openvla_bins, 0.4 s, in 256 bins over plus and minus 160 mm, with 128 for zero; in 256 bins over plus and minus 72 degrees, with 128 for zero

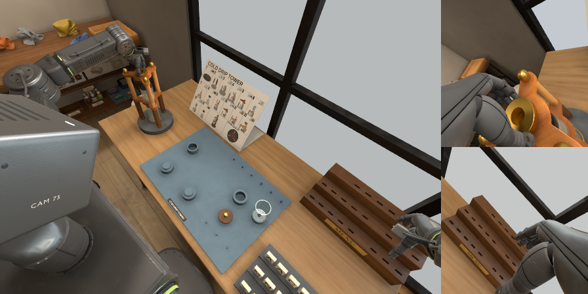R 411 207 470, -3 62 78, 66 -58 49, 81, tips 13 -10 103, 18 89 104, 3 90 105, -11 90 102, -24 88 86. L -348 -333 889, -4 62 78, 8 78 -62, 51, tips 13 -8 104, 20 -71 105, 5 -72 105, -8 -36 47, -18 -35 43. Base. Camera 820, 3 -62 -78

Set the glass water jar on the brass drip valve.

128 128 128 128 128 128 255 128 128 128 128 128 128 128 128 128 128 128 128 128 128 128 142 124 102 128 131 131 228 128 136 128 128 120 128 128 120 128 128 128 132 128 128 130 128 128 128
